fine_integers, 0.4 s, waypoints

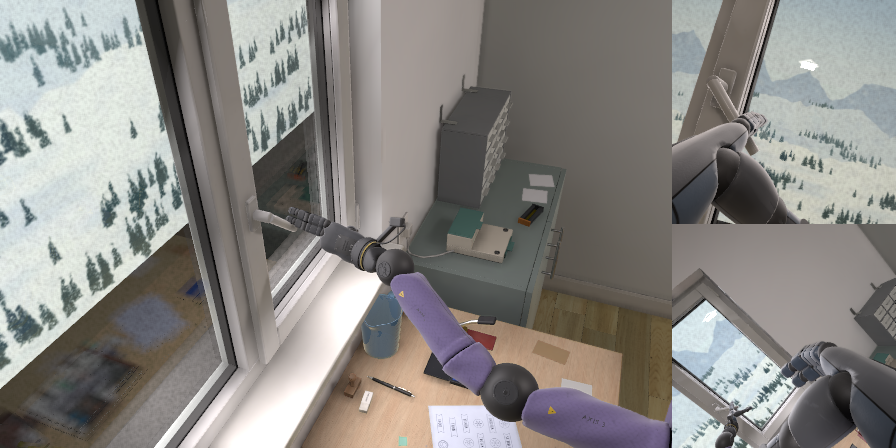R 403 -99 1464, 9 99 -7, 99 -10 -5, 83, tips 17 -11 104, 26 92 107, 7 92 107. L 779 524 1299, 90 -20 -38, -36 -84 -41, 83, tips 17 11 104, 26 -132 81, 7 -132 81. Camera -132 911 1999, 75 -33 -58, -43 -90 -5
40256,-9888,146442,-13551,-11705,-12034,8260,1666,-1082,10422,2632,9175,10657,718,9175,10657,77934,52402,129928,-23613,8327,-16729,8260,1691,1120,10402,2632,-13234,8071,718,-13232,8074

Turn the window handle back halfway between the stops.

40233,-9451,146470,-13555,-11734,-12031,8260,1666,-1081,10422,2632,9174,10657,718,9174,10657,77448,52309,130555,-23776,8091,-16998,8260,1674,1077,10424,2632,-12631,8823,718,-12630,8825
